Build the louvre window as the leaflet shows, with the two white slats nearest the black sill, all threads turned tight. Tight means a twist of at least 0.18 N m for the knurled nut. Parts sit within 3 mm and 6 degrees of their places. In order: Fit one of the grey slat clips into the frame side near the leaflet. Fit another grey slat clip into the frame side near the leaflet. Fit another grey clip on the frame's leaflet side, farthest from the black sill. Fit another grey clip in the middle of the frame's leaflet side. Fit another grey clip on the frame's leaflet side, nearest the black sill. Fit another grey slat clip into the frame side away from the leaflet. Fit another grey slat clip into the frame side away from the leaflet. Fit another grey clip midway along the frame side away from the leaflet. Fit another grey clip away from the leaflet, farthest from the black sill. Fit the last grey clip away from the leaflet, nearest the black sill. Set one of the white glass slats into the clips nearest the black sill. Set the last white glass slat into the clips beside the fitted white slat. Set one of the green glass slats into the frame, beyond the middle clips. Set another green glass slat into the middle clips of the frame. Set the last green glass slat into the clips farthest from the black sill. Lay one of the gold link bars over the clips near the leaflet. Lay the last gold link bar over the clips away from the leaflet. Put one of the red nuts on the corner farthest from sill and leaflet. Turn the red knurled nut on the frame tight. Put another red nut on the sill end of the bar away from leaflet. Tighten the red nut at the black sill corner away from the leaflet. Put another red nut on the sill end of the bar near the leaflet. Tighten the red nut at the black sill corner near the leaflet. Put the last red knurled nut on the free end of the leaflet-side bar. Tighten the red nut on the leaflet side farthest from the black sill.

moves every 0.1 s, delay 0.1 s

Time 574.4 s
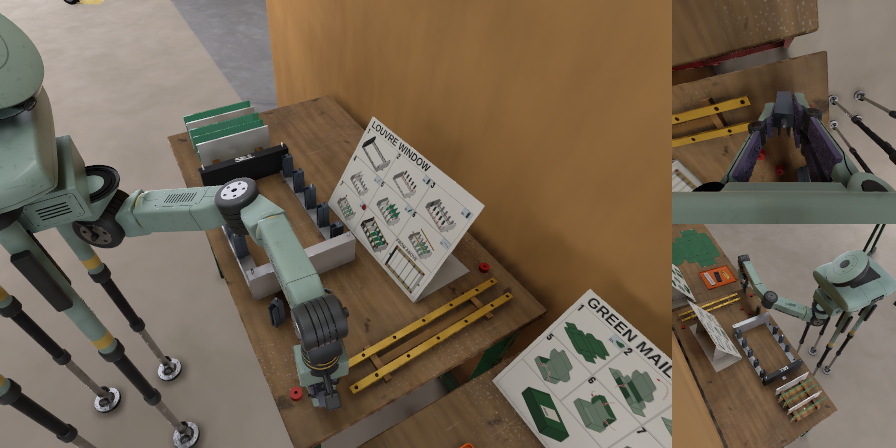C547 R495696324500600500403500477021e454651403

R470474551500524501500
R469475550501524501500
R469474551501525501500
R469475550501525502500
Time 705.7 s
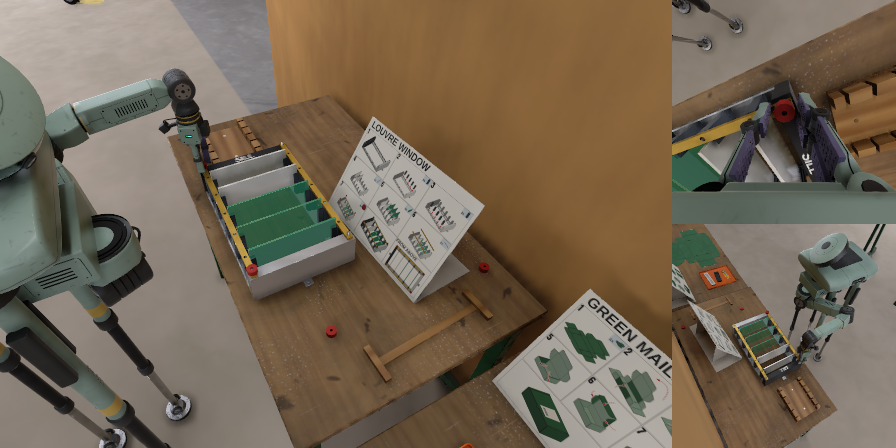C547 R403692490500600500483500599033e330642437

hold
hold
R500500499500525500500
R500500499500549500500e498518507
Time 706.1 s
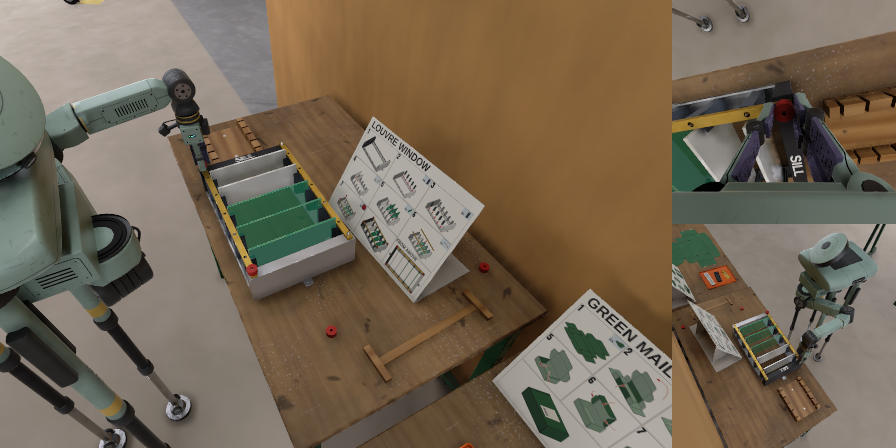C547 R403692490500600500473500596024e331642437

R500500499500561500500
R500500500500562500500
R500500500500561500500e500507503
R500500500500561500500e500502501
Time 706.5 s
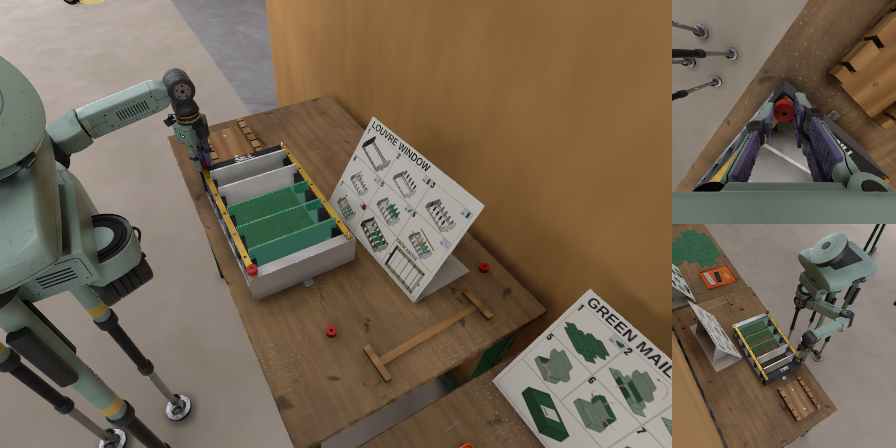C547 R403692490500600500548500588024e330649440

R500500500500561500500e500500500
R500500500500562500500e500498499
R500500500500560500500
R501500500500560500500e500500500
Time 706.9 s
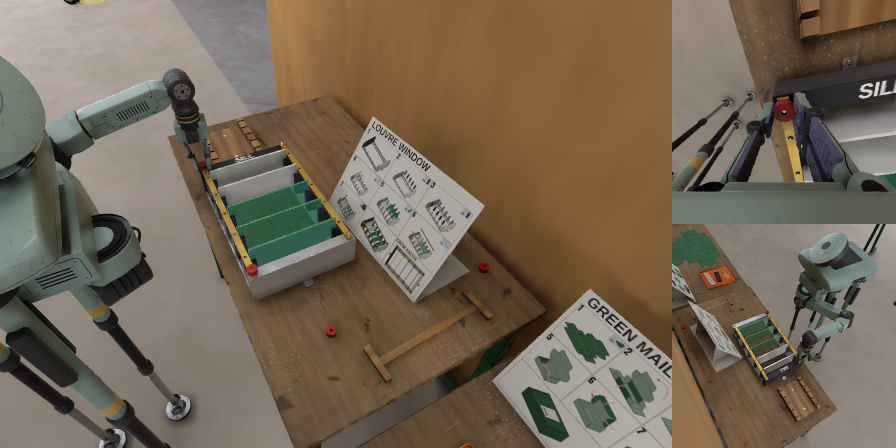C547 R403692490500600500598500517024e330649440

R501500500500561500500e500500500
R501500500500561500500e500498499
R501500500500561500500e500499500
R501500500500560500500e500500500
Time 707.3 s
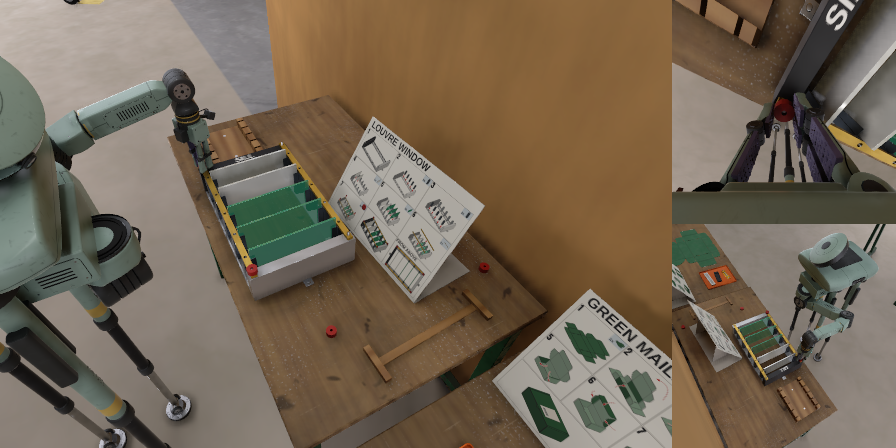C547 R403692490500600500576500435024e330650440

R501500500500562500500e500498499
R501500499500562500500
R501500499500560500500e500499500
R501500499500560500500e500499500
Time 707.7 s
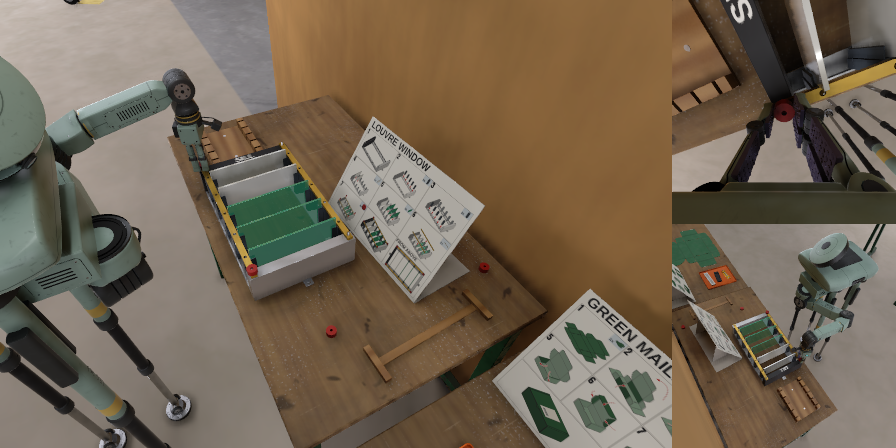C547 R403692490500600500497500400024e330650440

R501500499500561500500e500497499
R501500499500561500500e500498499
R501500499500560500500
R501500499499560500500e500500500
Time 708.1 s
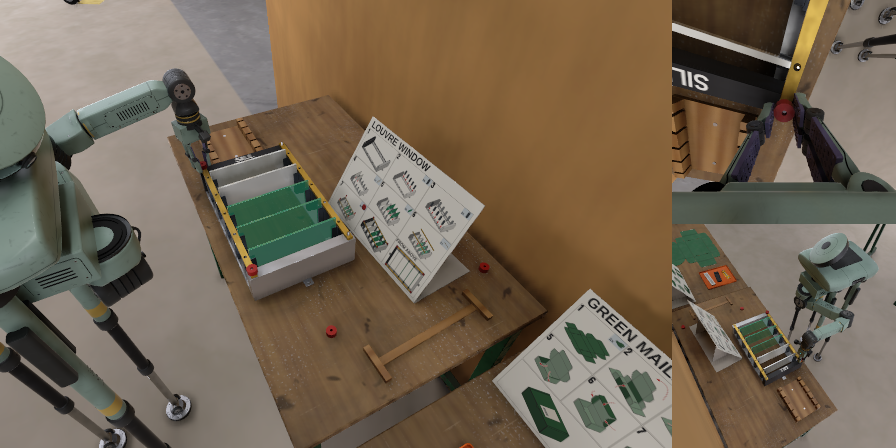C547 R403692490500600500421500439024e330649440

R501500499499560500500e500497499
R500500499500562500500
R500499499500562500500e499502500
R500499499500557500510e500499500
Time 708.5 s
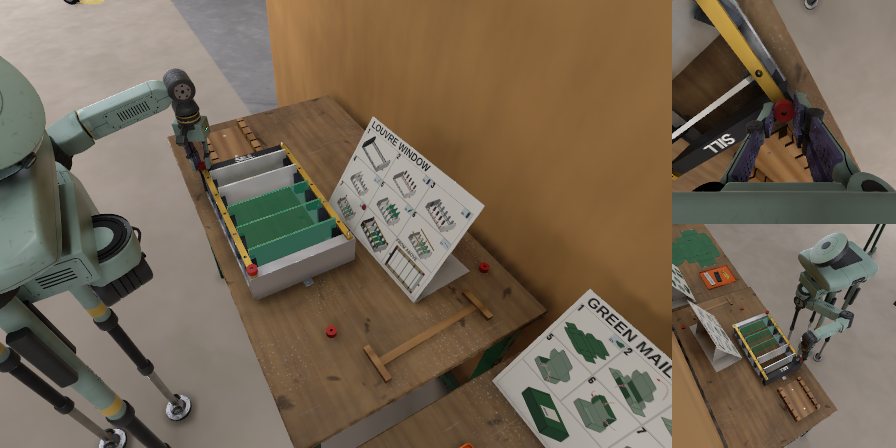C547 R403692490500600500402500522024e330651440

R500499499500536500500
R500499499500510500500
R500501500500477500500
R500501500500453500500
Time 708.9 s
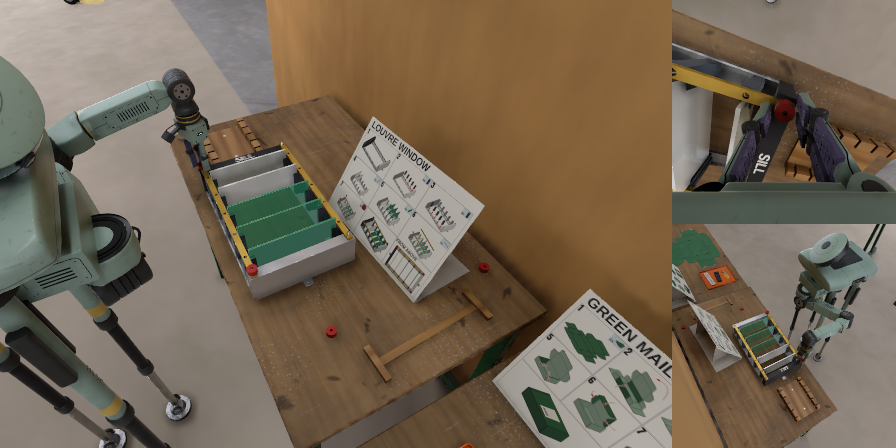C547 R403692490500600500427500568034e330651440

R500500500499441500500
R500499500500438500500e502479492
R500500500500439500500
R500500500500440500500e501493497
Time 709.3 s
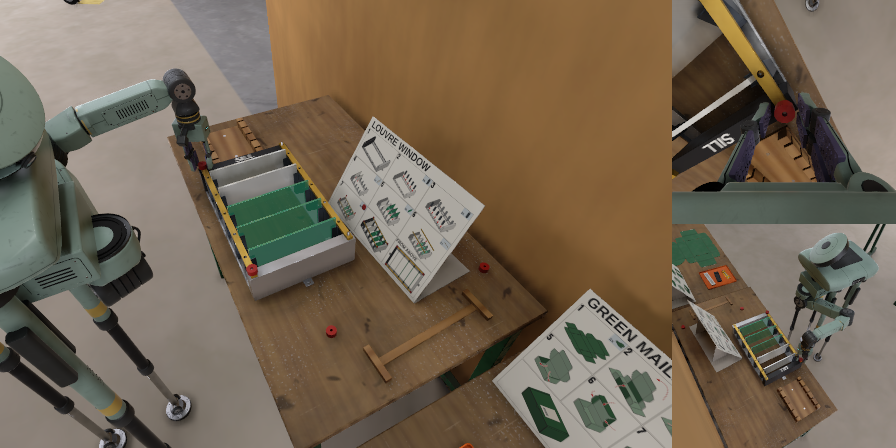C547 R403692490500600500400500497034e330645438

R500500500500439500500
R500500500500438500500e500502501
R500499500500440500500
R500500500500439500500e499504501
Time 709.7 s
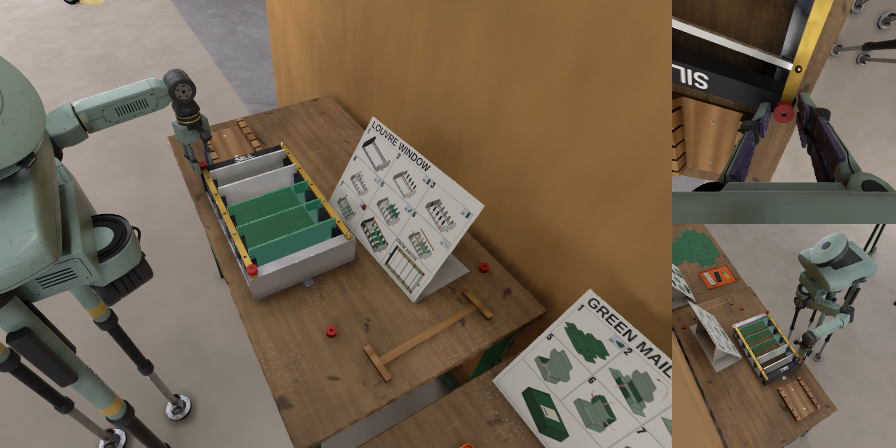C547 R403692490500600500439500421034e331642437

R499500500500440500500e499501500
R500501500500439500500e498505501
R500500500500439500500e500499499
R500500500500440500500e500503501
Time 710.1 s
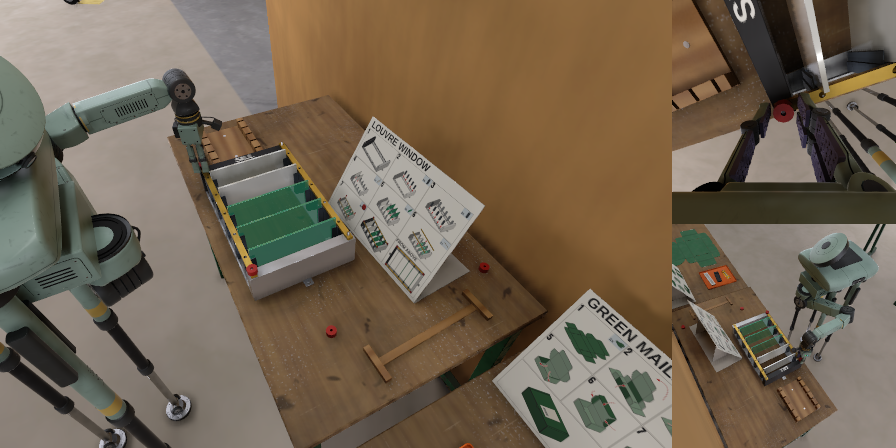C547 R403692490500600500523500403034e331642437

R500499500500438500500e500498499
R500500500500439500500e500500500
R500500500500439500500e500499500
R500500500500440500500e500502501
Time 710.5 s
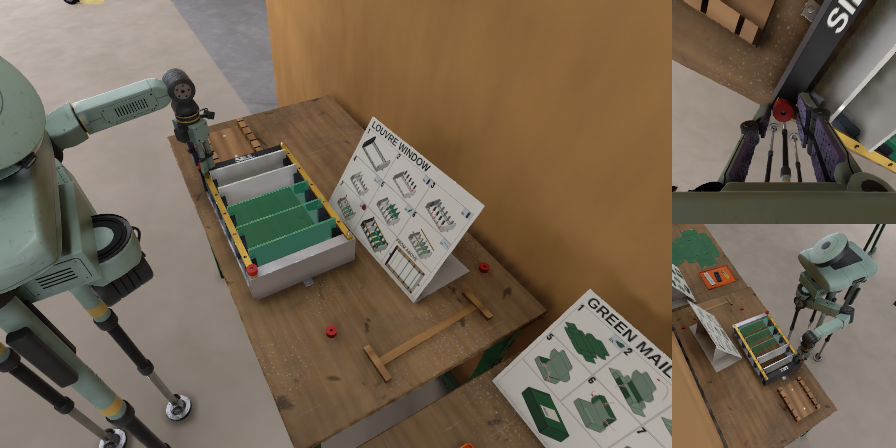C547 R403692490500600500590500456034e331642437

R500500500500439500500e500499500
R500500500500440500500e500502501
R500500500500439500500e500500500
R500500500500439500500e500502501
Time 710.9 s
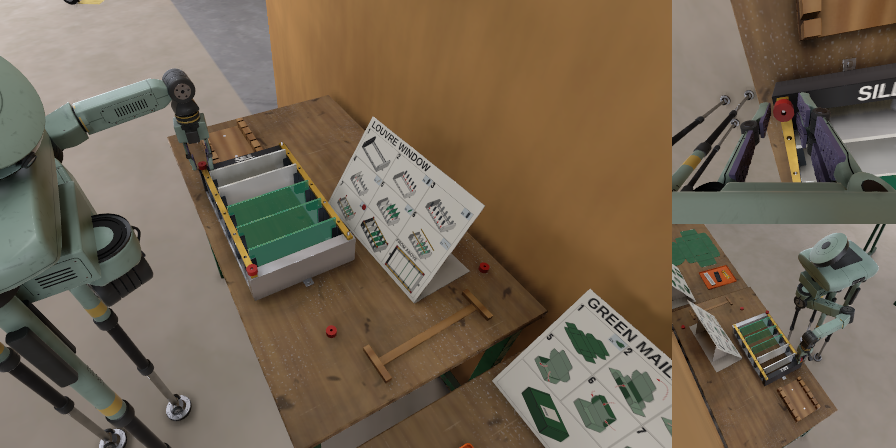C547 R403692490500600500591500541034e330642437

R500500500500440500500e500500500
R500500500500440500500e501497499
R500500500499440500500e501499500
R500500500499443500466
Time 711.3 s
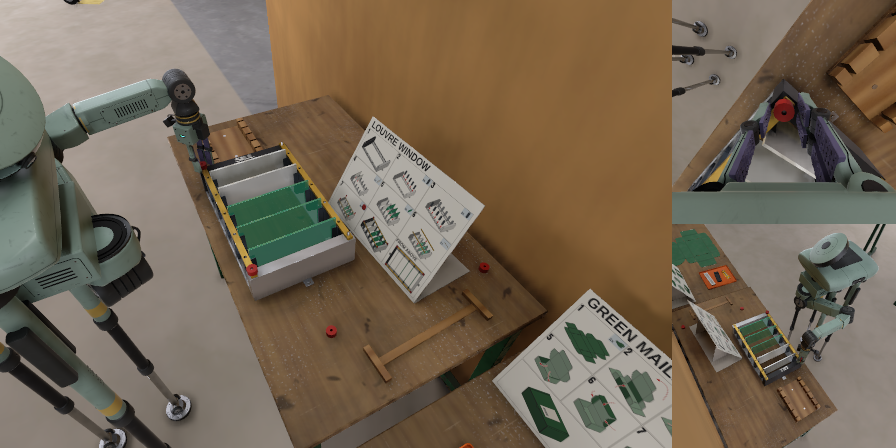C547 R403692490500600501526499597034e330642437

R500500500500464500500
hold
hold
hold
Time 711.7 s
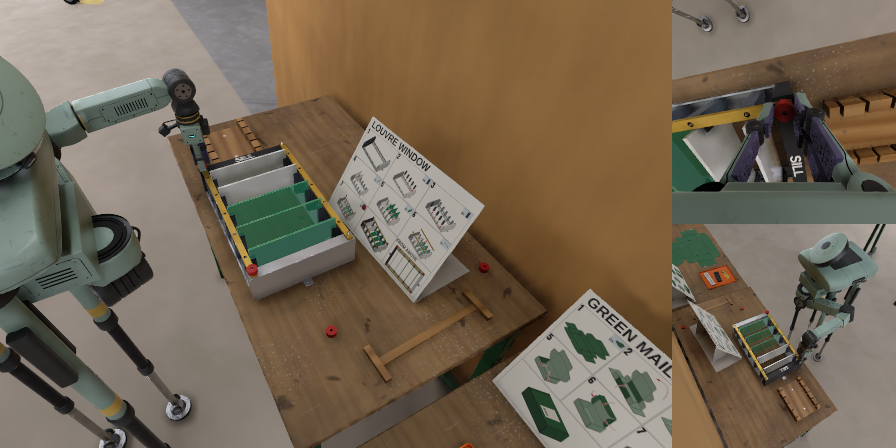C547 R403692490500600500472500596025e331640436

hold
hold
R500500500500525500500e498512505
R500500500500549500500
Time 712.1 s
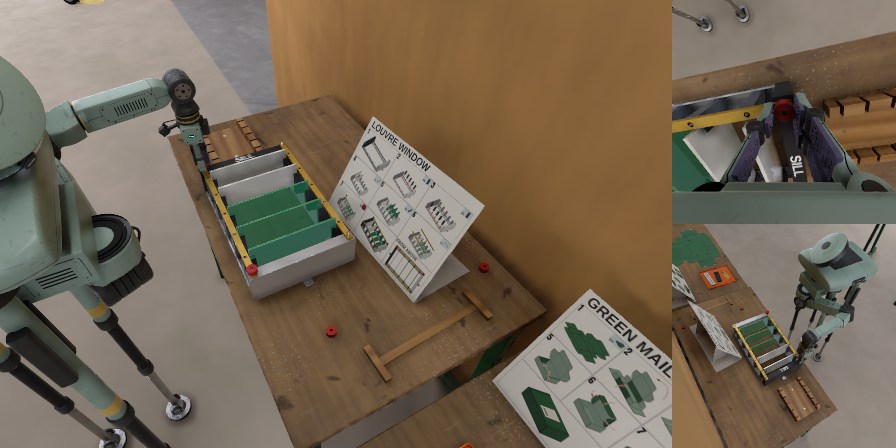C547 R403692490500600500473500596024e331640436

R500500500500560500500
R500500500500560500500
R500500500500562500500
R500500500500562500500e500507503
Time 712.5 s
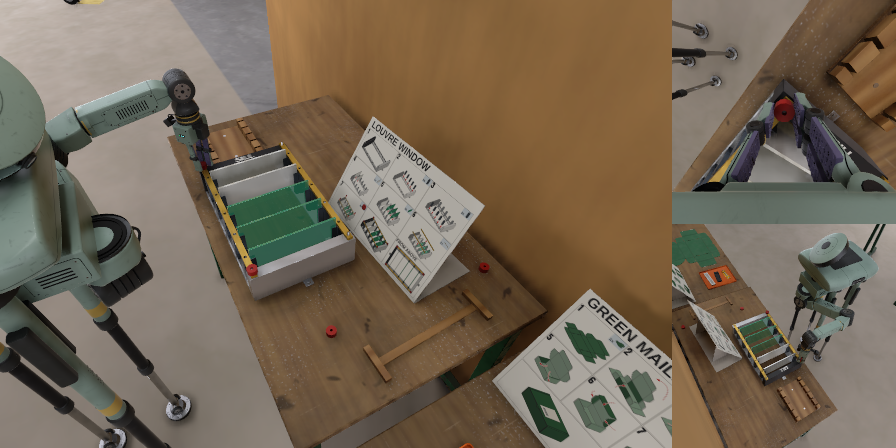C547 R403692490500600500548500588024e330648439

R500500500500560500500e500503501
R500500500500560500500e501498500
R501500500500561500500e501498500
R501500500500560500500
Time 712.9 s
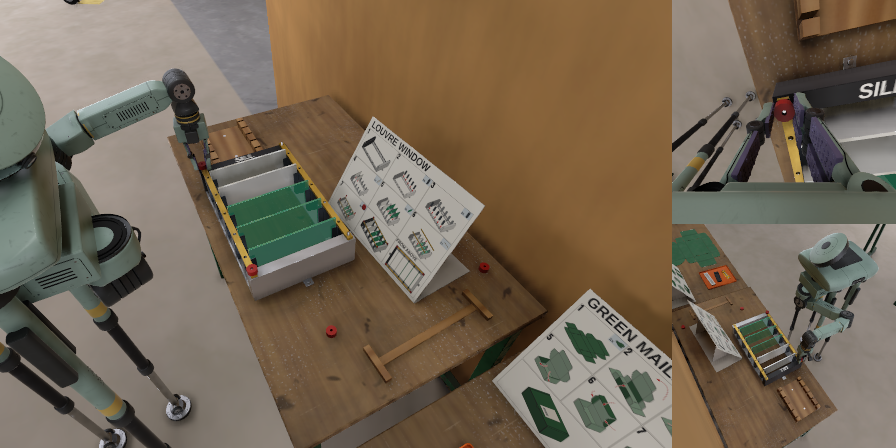C547 R403692490500600500599500517024e330650440

R501500500500560500500e500500500
R501500500500561500500
R501500500500561500500e501496499
R501500499500561500500e500497499
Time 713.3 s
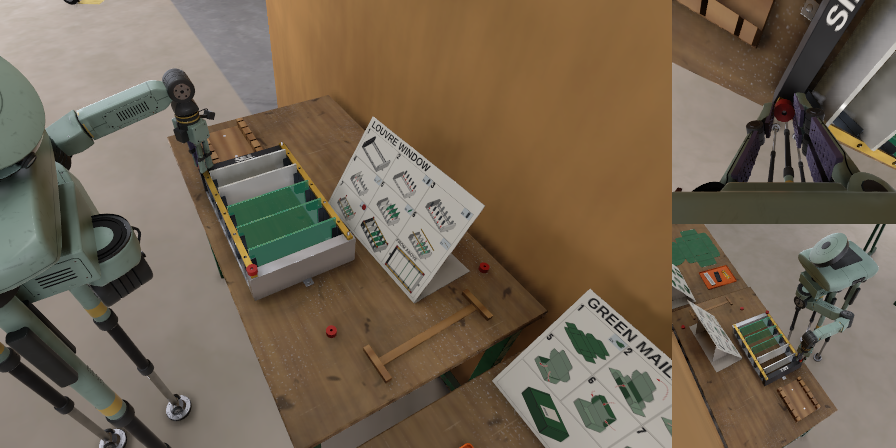C547 R403692490500600500576500435024e330650440

R501500499500561500500e500497499
R501500499500561500500e500497499
R501500499500561500500
R501500499500561500500e500500500
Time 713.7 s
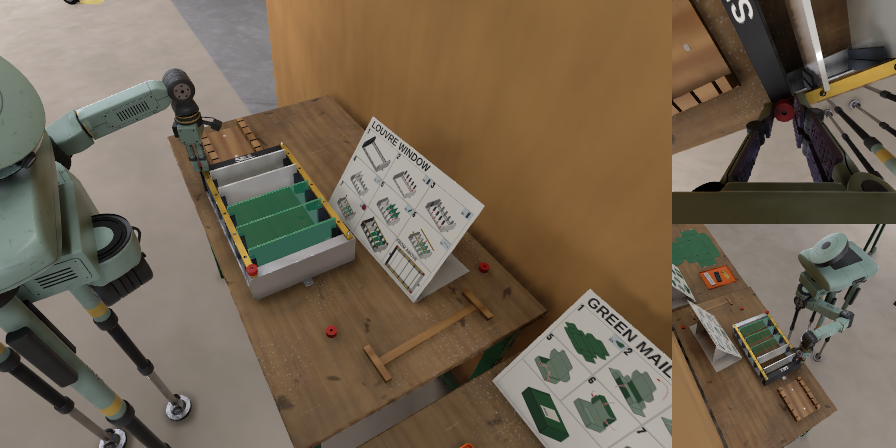C547 R403692490500600500497500400024e330649440

R501500499500562500500e500500500
R501500499500562500500e500497499
R501500499500562500500e500500500
R500499499500560500500
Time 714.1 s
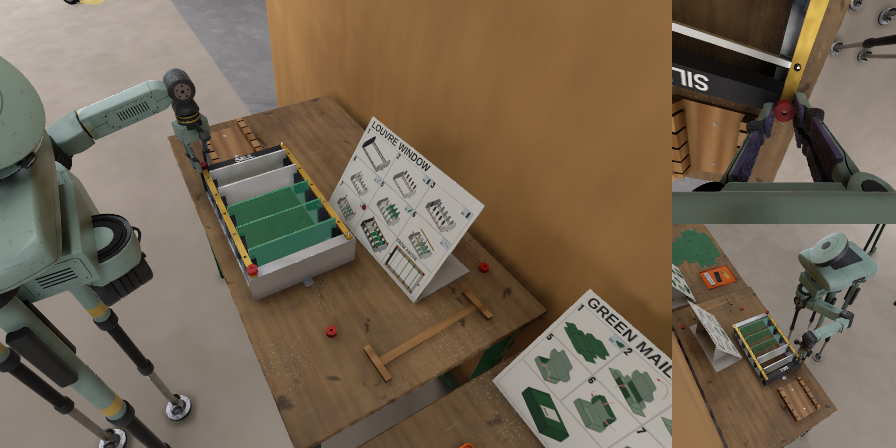C547 R403692490500600500421500439024e330650440

R500499499500562500500e500498499
R500499499500562500500
R500499499500560500500e500508503
R500499499500556500510
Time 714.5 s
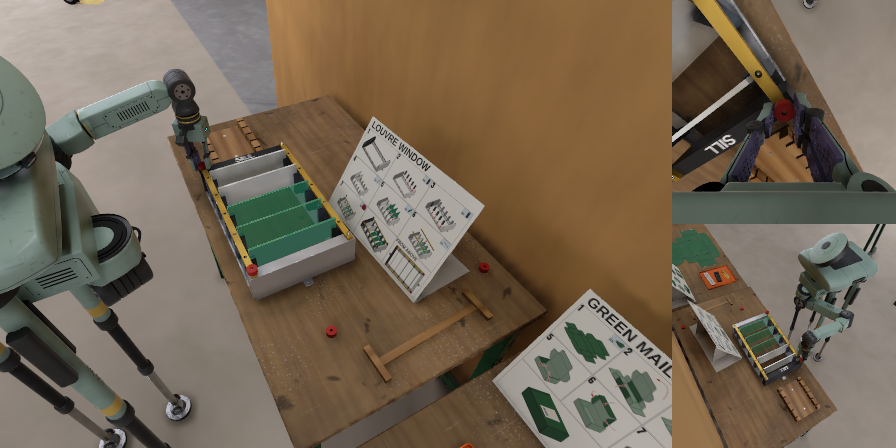C547 R403692490500600500403500523024e330650440

R500499499500536500500
R500500499500510500500
R500501500499477500500
R500500500499454500500
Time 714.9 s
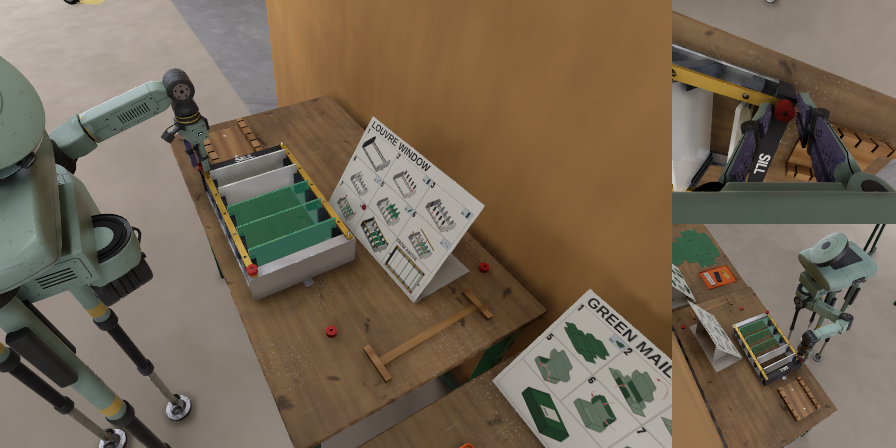C547 R403692490500600500427500568034e330654441

R500499500500442500500
R500500500500441500500e500480492
R500500500500442500500
R500500500500442500500
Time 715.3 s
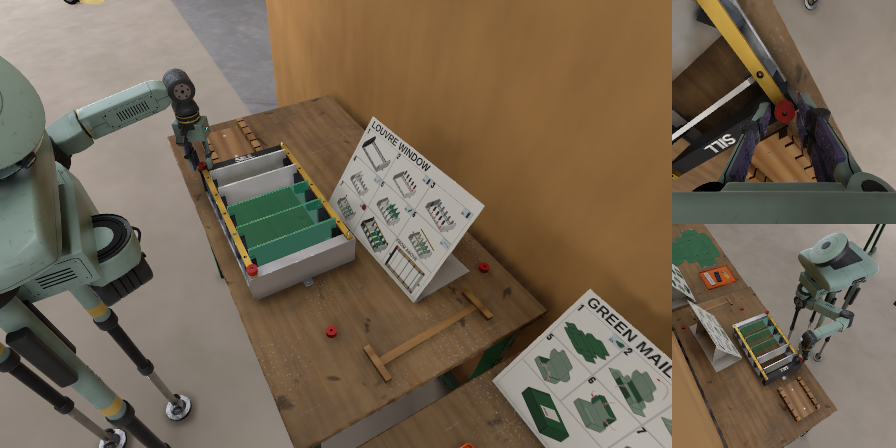C547 R403692490500600500400500499034e330648439

R500500500500441500500
R500500501500440500500e501495498
R500499500500440500500e500500500
R500500500500442500500e499504501
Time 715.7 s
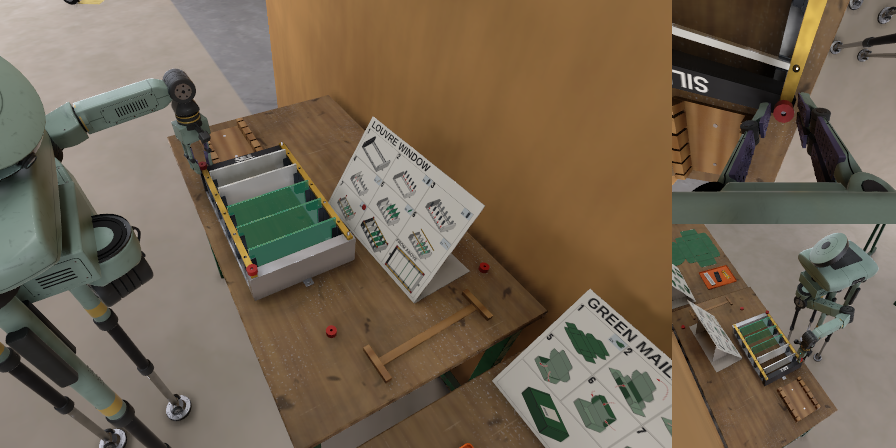C547 R403692490500600500435500424034e331642437

R500500500500441500500
R500500500500441500500e500500500
R500499500500442500500e500500500
R500500500500446500466e499506502
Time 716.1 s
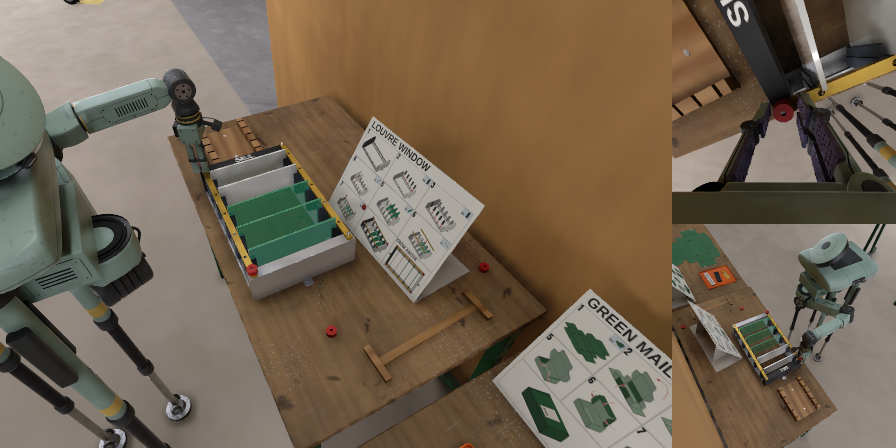C547 R403692490500600500516500401034e331642437

R500500500500465500500e499507503
R500500500500491500500
R500501500500523500500
R500501499500547500500
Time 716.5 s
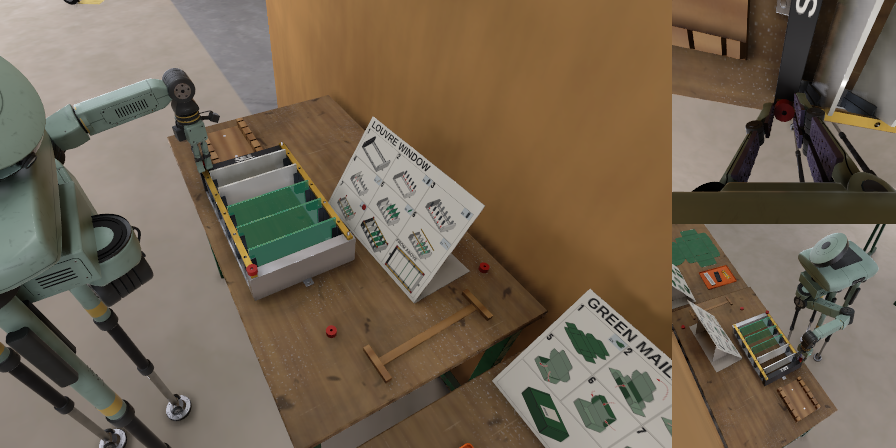C547 R403692490500600500561500421025e330644438

R500501499500558500500
R500501499500561500500e500515506
R500500499500561500500e500503501
R500500499500561500500
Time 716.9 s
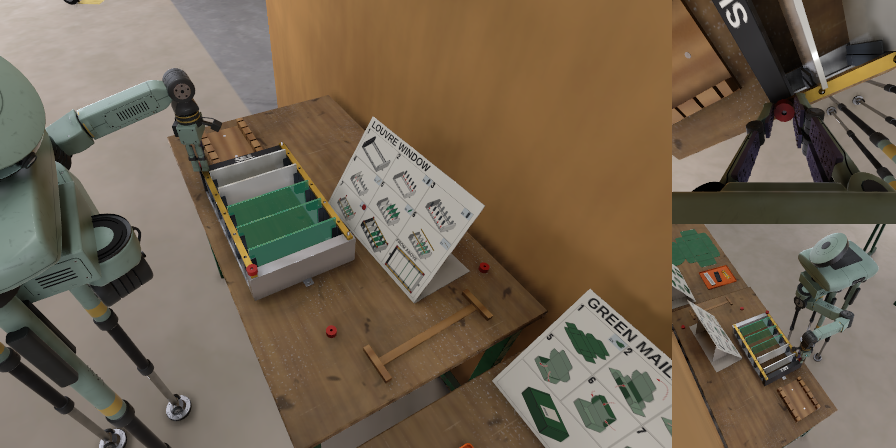C547 R403692490500600500491500400024e330650440

R500500499500560500500e500497499
R500500499500560500500e500497499
R500500499500559500500e501498500
R500500499500559500500e500498499
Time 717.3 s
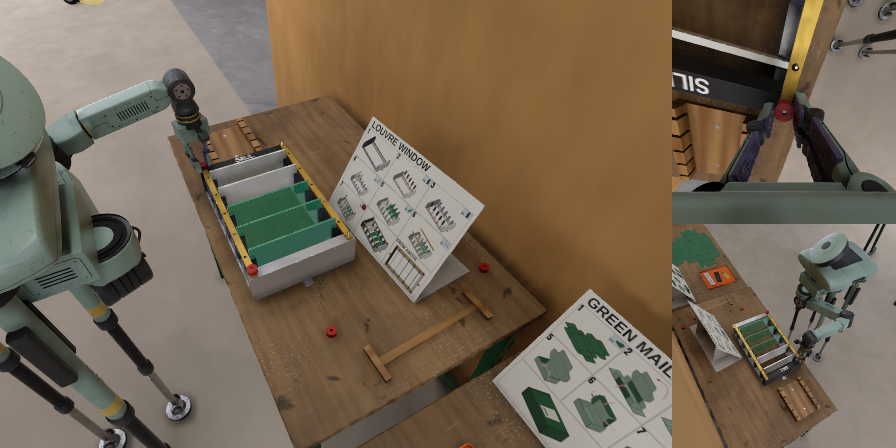C547 R403692490500600500419500442024e330649440

R500500499500548500500
R500500499500537500500
R500500499500532500500e501498500
R500500500500530500500e501491497
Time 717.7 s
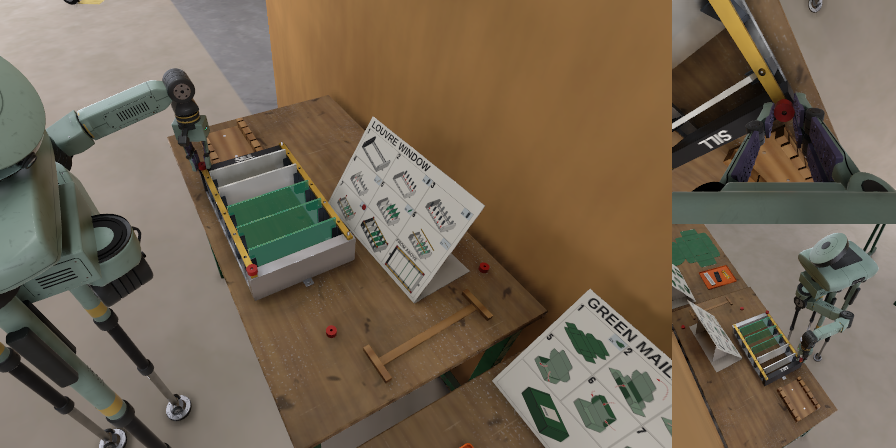C547 R403692490500600500400500509024e330651440

R500500500500519500500
R500500500500508500500
hold
hold
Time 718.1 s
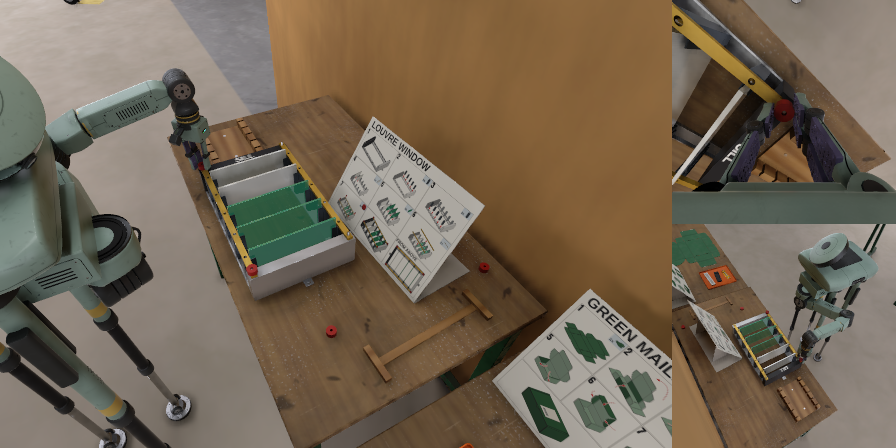C547 R403692490500600500406500535024e330649439

R500500500500501500514
hold
hold
hold
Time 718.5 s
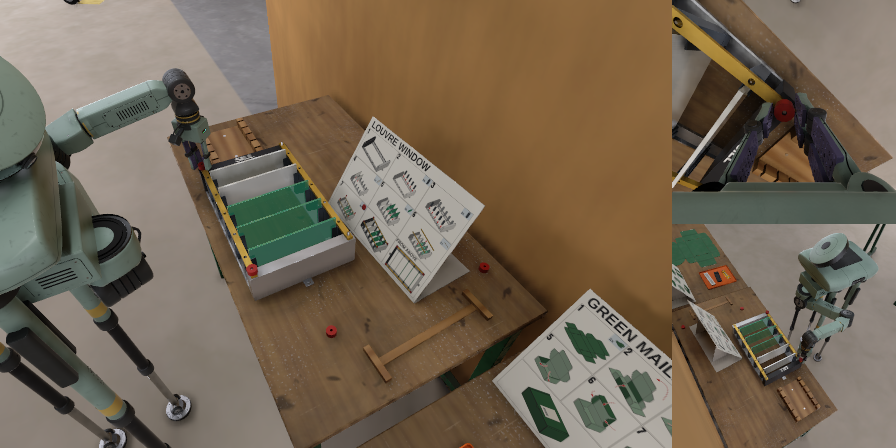C547 R403692490500600500407500536031e330649440

hold
hold
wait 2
R501492500
R501480499
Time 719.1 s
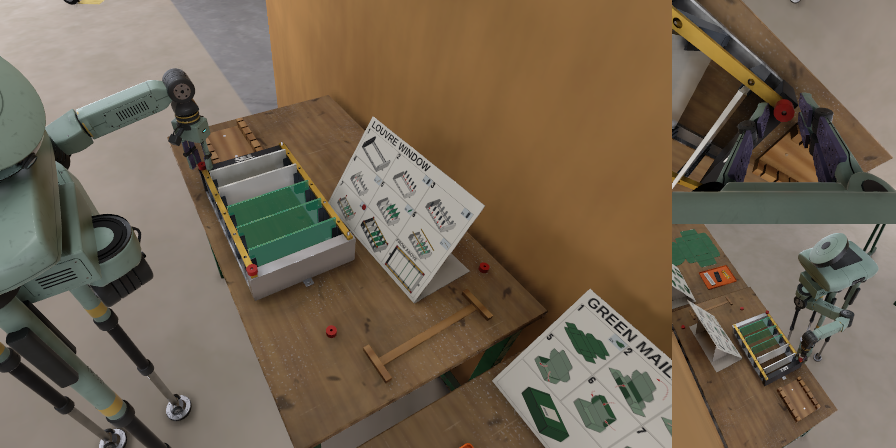C547 R403692490500600500407500536038e330649440

R507474491500495500508
R518478477500486500500
R529486464500478500500
R535494456499473500500e509490503
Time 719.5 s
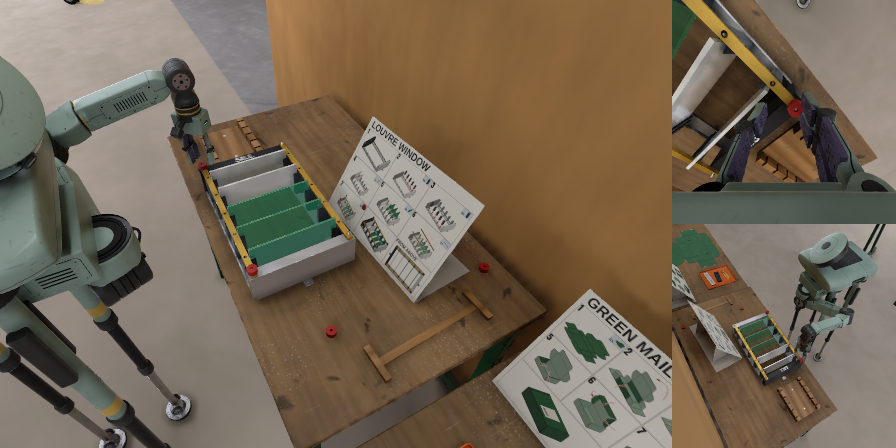C547 R408683484500600501403500524046e332643439

R537499452499471500500e512495508
R539501451499471500500e516498512
R539500451500471500500e520500515
R539500452499471500500e524497516
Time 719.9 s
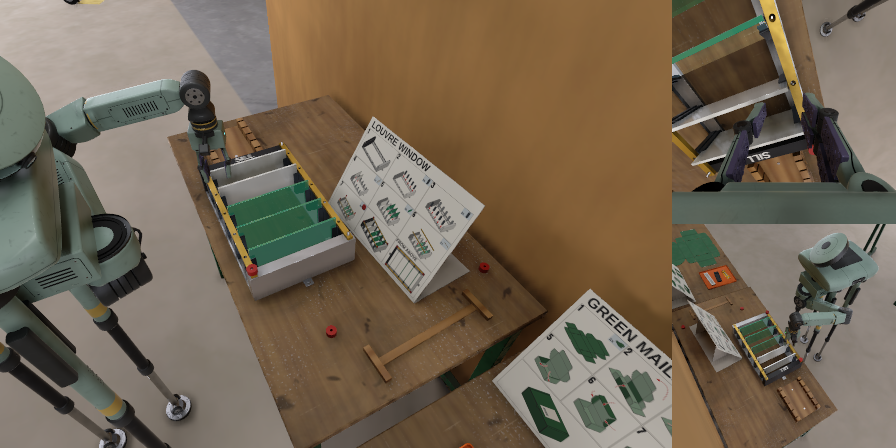C547 R424682463500600500402500482046e337639441

R538500452499471499500e529498518
R538500452499471499500e534500520
R539501451499471500500e541502523
R539501452499471500500e546501521
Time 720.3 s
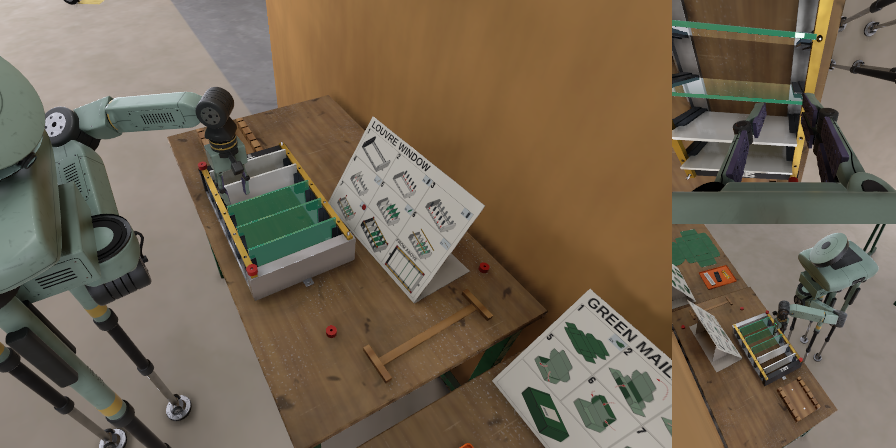C547 R439682443500600500418500443046e349638448

R539500451500470499500e549495516
R538500452500471499500e551492511
R539500451499470499500e558495510
R538500453499471500500e562503510
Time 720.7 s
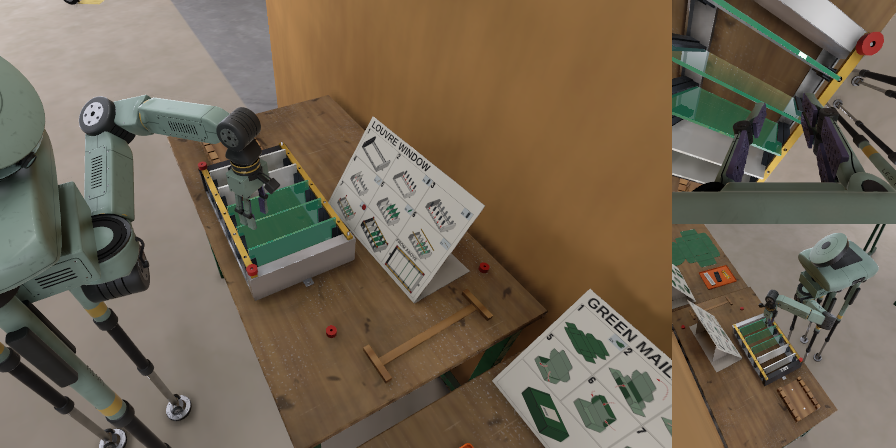C547 R455682422500600501449501414046e370636455

R539501452499471499500e566506506
R538505452500471499500e566505500
R538510453500471499500e563502494
R537515455500472499500e562506490
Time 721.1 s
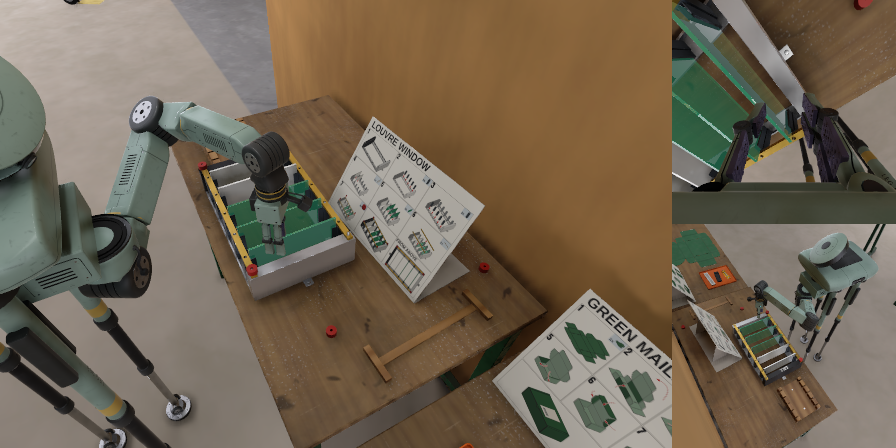C547 R471683402500600501488501401046e397637456

R537519455499472499500e563515488
R536522455499473499500e558512483
R536523455499473499500e554507477
R536523455500472499500e554511474
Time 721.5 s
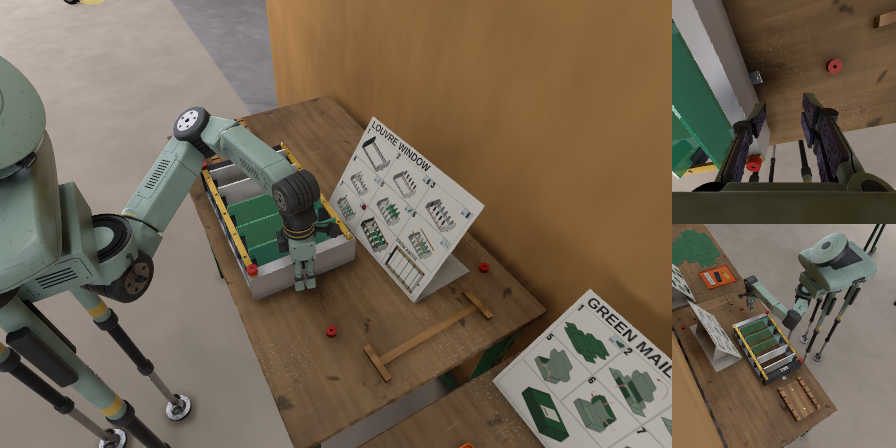C547 R486691382500600500529500404046e423640450

R533522460500475499500e546511475
R528522467500479499500
R520521477500485499500
R510519488499493499500
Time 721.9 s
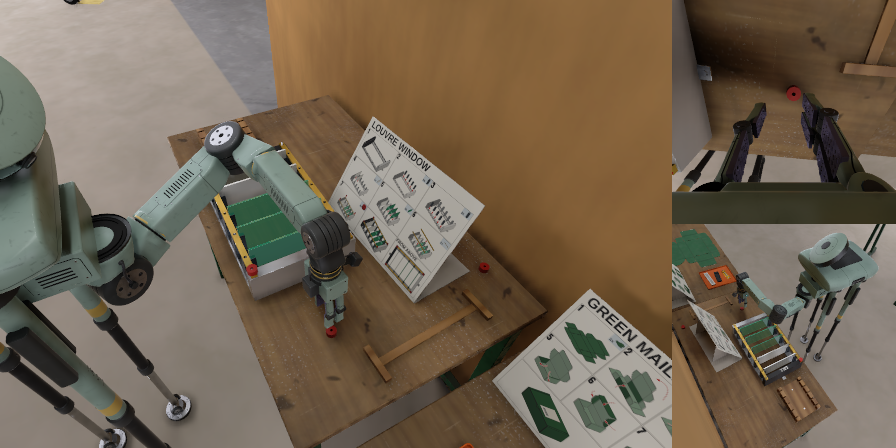C547 R499700366499600501559501419046e443643439

R504515496499497499500
R501507501
hold
hold
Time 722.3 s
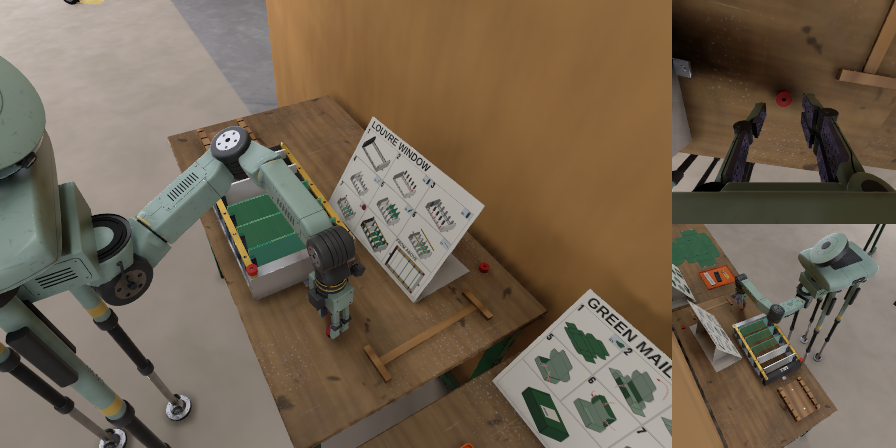C547 R501705364500600500562500422046e447645437

hold
R501513501500500500491
R501525501
R500529501
R500523500499500500460
